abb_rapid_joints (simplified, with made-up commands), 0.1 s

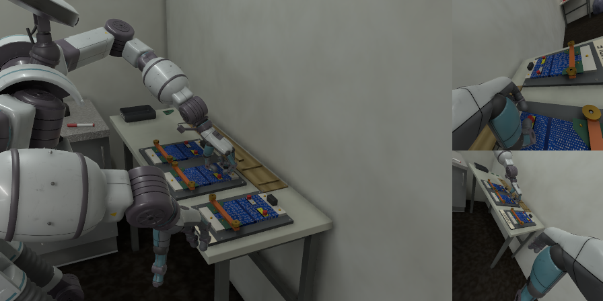R joints 97 132 -86 134 120 -46 -47, 297 -532 195, 0 0 -100, 83 56 0, 119, tips 21 -14 152, 30 130 154, 6 130 155. L joints 122 45 -123 112 59 -27 37, 674 77 33, 2 -2 -100, -65 76 -3, 10, tips 24 -37 133, 26 -80 136, 8 -54 93. Torso joints 462. Base. Camera 41 -1286 824, 39 82 -42, 91 -42 2
T_ROB_R: MoveAbsJ [97.0,132.5,-85.6,133.6,120.0,-46.1,-47.1], v10, fine, tool0;
T_ROB_R: g_MoveTo 119.0;
T_ROB_R: Set_thumb [21.3,-13.6,151.9];
T_ROB_R: Set_index [29.9,129.6,153.6];
T_ROB_R: Set_middle [5.8,130.3,154.5];
T_ROB_L: MoveAbsJ [122.2,44.9,-123.0,112.0,59.2,-27.2,36.6], v10, fine, tool0;
T_ROB_L: g_MoveTo 9.9;
T_ROB_L: Set_thumb [24.4,-36.8,132.9];
T_ROB_L: Set_index [26.3,-80.1,135.6];
T_ROB_L: Set_middle [8.1,-54.1,93.0];
Set_torso [462.5];
Set_base [0.0,0.0,0.0];

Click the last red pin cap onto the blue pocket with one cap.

T_ROB_R: Set_thumb [21.2,-13.5,151.9];
T_ROB_R: Set_index [30.0,129.5,153.6];
T_ROB_R: Set_middle [5.7,130.2,154.5];
T_ROB_L: MoveAbsJ [122.4,45.1,-122.7,112.3,59.2,-27.8,37.0], v20, fine, tool0;
T_ROB_L: g_MoveTo 12.3;
T_ROB_L: Set_thumb [24.4,-33.8,132.9];
T_ROB_L: Set_index [25.8,-82.2,135.2];
T_ROB_L: Set_middle [8.1,-54.2,93.2];
Set_base [0.0,-0.1,0.0];
